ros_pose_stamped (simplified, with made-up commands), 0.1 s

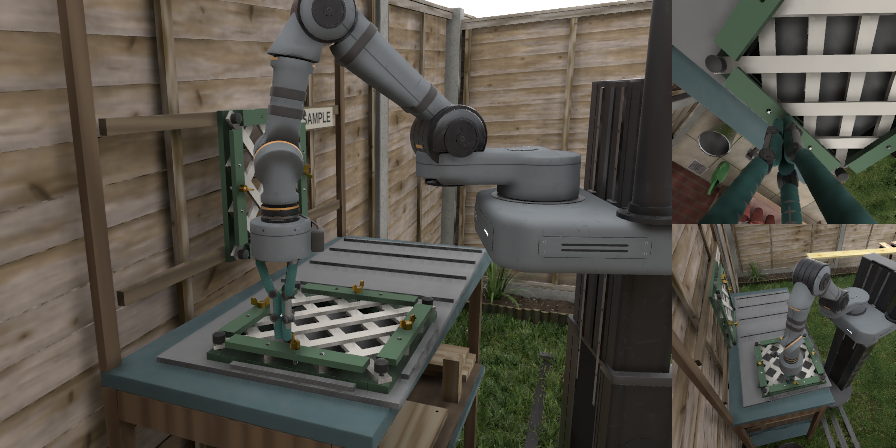R 493 110 78, 0 1 -100, -33 -94 -1, 2. Base. Camera 298 1010 476, 11 -97 -22, -99 -11 -1
pose: {position: {x: 0.4928, y: 0.1099, z: 0.0783}, orientation: {x: -0.986, y: 0.168, z: 0.000, w: 0.003}}
gripper: {position: 0.0019}
base: {forward: 0.0000, left: 0.0000, turn_left: 0.000}

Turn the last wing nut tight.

pose: {position: {x: 0.4711, y: 0.0981, z: 0.0783}, orientation: {x: -0.987, y: 0.159, z: 0.000, w: 0.003}}
gripper: {position: 0.0000}
base: {forward: 0.0001, left: 0.0001, turn_left: 0.000}
